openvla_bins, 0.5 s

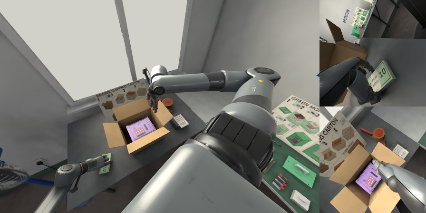R -106 -1 601, -74 62 25, 46 20 86, 28, tips 59 103 74, 33 142 97, 6 153 101, -22 144 97. L -370 372 716, -8 29 96, -95 27 -16, 34, tips 15 -14 124, 27 -85 125, 6 -44 70, -13 -40 62. Base. Head -45 48. Camera 798, 0 -67 -74

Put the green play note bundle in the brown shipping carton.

128 128 128 128 128 128 74 128 128 128 128 128 128 128 128 128 128 128 128 127 109 106 128 128 128 51 128 127 128 128 129 127 128 128 124 128 127 125 128 128 128 128 128
